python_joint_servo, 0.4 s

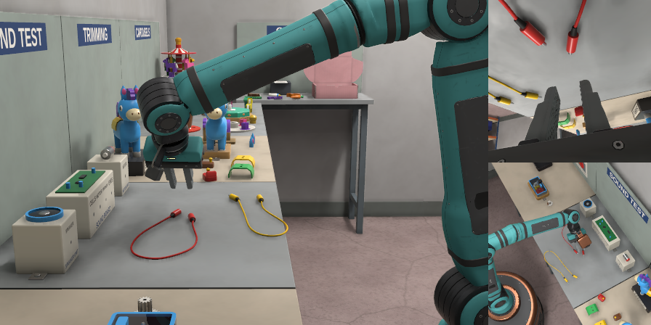R joints 0 5 108 -38 77 112, 659 -131 75, -10 -60 -79, 99 -16 0, 24. Camera 595 1061 389, -6 -97 -22, -100 6 0
arm.servo_j([-0.006, 0.084, 1.891, -0.667, 1.349, 1.950])
arm.gripper.move(0.024)

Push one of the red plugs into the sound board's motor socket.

arm.servo_j([-0.040, 0.206, 1.821, -0.663, 1.528, 2.209])
